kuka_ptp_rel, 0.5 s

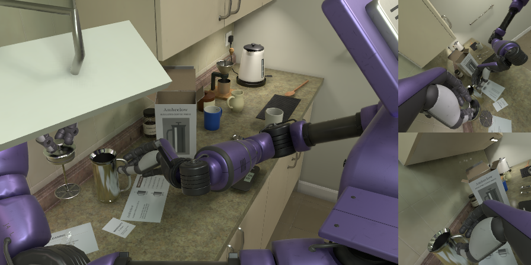R joints 65 -2 -78 93 -12 -109 157, 850 119 136, 83 34 -43, 38 -93 0, 31, tips 26 53 217, 37 111 219, 7 111 219, -22 111 213, -48 115 191. L joints 85 38 -39 74 97 -101 -40, 819 371 366, 5 -4 -100, -23 97 -5, 20, tips 26 -58 217, 41 -104 219, 10 -106 219, -18 -75 98, -39 -73 89. Torso joints 467. Camera 32 824 875, 51 -70 -50, -80 -59 1

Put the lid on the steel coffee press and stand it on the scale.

R: PTP_REL {A1 0.93, A2 -0.03, A3 -0.82, A4 -0.80, A5 1.19, A6 0.42, A7 1.03}
R: GRIP(31.0)
L: PTP_REL {A1 0.15, A2 -0.07, A3 -0.01, A4 -0.14, A5 -0.01, A6 -0.08, A7 -0.01}
L: GRIP(5.7)
SET_torso({t1 -1.3})
